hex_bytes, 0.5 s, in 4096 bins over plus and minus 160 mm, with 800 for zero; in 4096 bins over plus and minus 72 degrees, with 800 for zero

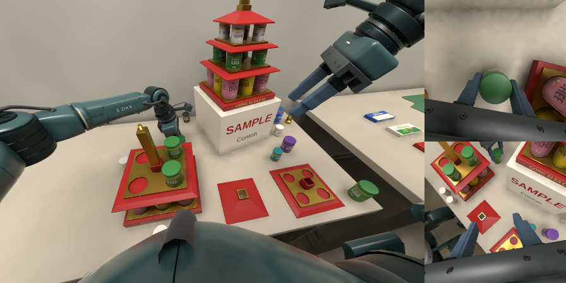R 175 145 268, -47 87 17, 34 0 94, 61. L -136 416 433, 20 98 4, 18 0 -98, 47. Base. Head -10 44. Camera 1198, 0 69 72, 100 0 0

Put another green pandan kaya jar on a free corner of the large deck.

80080080080080080071F86086A4AE800800800ACF800800800800800
